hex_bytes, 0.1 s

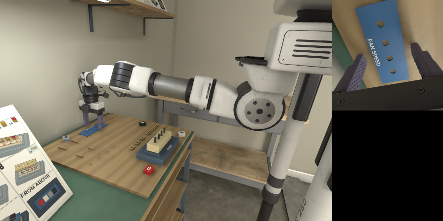R -335 413 846, 0 100 0, 92 0 -39, 72. Base. Camera 450, 2 36 93, 100 -5 0

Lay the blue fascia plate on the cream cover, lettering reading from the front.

8007FB82E800800800587800800800
